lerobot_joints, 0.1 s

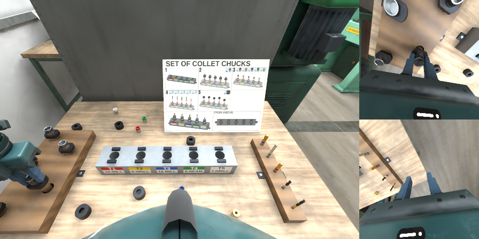R joints 110 106 -101 120 -91 100 -151, 281 -478 168, 0 -1 -100, -25 -97 1, 39. L joints 113 98 -119 129 -96 87 -133, 295 398 107, -1 0 -100, 26 -97 0, 24. Torso joints 435. Base. Head 0 44. Camera 112 0 507, 72 0 -69, 0 -100 0
{"right_j1.pos": 110.0, "right_j2.pos": 105.8, "right_j3.pos": -100.8, "right_j4.pos": 119.9, "right_j5.pos": -90.7, "right_j6.pos": 100.2, "right_j7.pos": -151.2, "right_grip.pos": 35, "left_j1.pos": 112.9, "left_j2.pos": 97.8, "left_j3.pos": -118.6, "left_j4.pos": 128.5, "left_j5.pos": -95.7, "left_j6.pos": 87.5, "left_j7.pos": -133.3, "left_grip.pos": 22, "t1.pos": 434.8, "forward.pos": 0.0, "left.pos": 0.0, "turn_left.pos": 0.0, "pan.pos": 0.0, "tilt.pos": 44.0}

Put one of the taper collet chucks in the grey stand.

{"right_j1.pos": 110.0, "right_j2.pos": 105.8, "right_j3.pos": -100.8, "right_j4.pos": 119.8, "right_j5.pos": -90.7, "right_j6.pos": 100.1, "right_j7.pos": -151.3, "right_grip.pos": 35, "left_j1.pos": 115.8, "left_j2.pos": 96.5, "left_j3.pos": -112.0, "left_j4.pos": 129.4, "left_j5.pos": -89.6, "left_j6.pos": 94.8, "left_j7.pos": -131.4, "left_grip.pos": 12, "t1.pos": 435.0, "forward.pos": -0.2, "left.pos": 0.1, "turn_left.pos": 0.0, "pan.pos": 0.0, "tilt.pos": 43.9}
